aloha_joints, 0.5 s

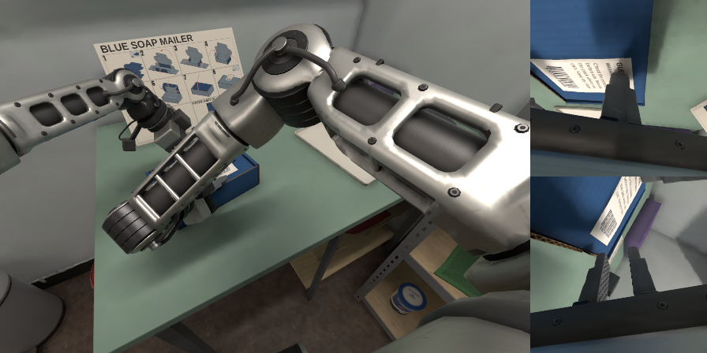R joints 96 -11 -126 89 -123 111 22, 477 -48 107, 68 -64 -35, 59 21 78, 24. L joints 87 8 -97 46 -62 64 119, 586 -20 89, 2 -50 -87, 100 -1 3, 0. Torso joints 396. Base. Head -20 46. Camera 114 -27 451, 66 -24 -71, -34 -94 0
[1.510, 0.137, -1.702, 0.800, -1.076, 1.116, 2.082, 0.00, 1.679, -0.197, -2.196, 1.550, -2.147, 1.932, 0.377, 0.22, 0.396, 0.000, 0.000, 0.000, -0.349, 0.798]

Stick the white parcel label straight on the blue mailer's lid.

[1.499, 0.127, -1.704, 0.785, -1.078, 1.114, 2.073, 0.00, 1.683, -0.186, -2.190, 1.595, -2.137, 1.955, 0.407, 0.22, 0.396, 0.000, 0.000, 0.000, -0.348, 0.797]
